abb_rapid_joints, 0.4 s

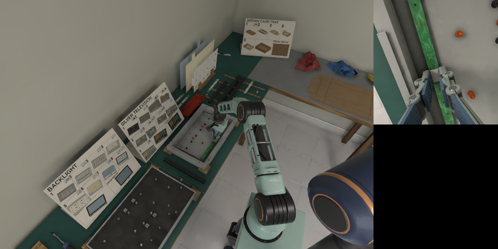R joints 60 68 7 70 -8 41 -133, 378 -503 21, 3 -1 -100, 99 -15 3, 14. Torso joints 445. Base. Camera 177 403 1226, 26 -59 -76, -91 -40 0
MoveAbsJ [60.1,67.6,7.4,70.5,-8.5,41.2,-132.5], vmax, fine, tool0;
g_MoveTo 13.6;
Set_torso [445.4];
Set_base [0.0,0.0,0.0];

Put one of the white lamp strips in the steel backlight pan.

MoveAbsJ [60.1,67.7,7.3,70.7,-8.5,40.9,-132.5], vmax, fine, tool0;
g_MoveTo 27.8;
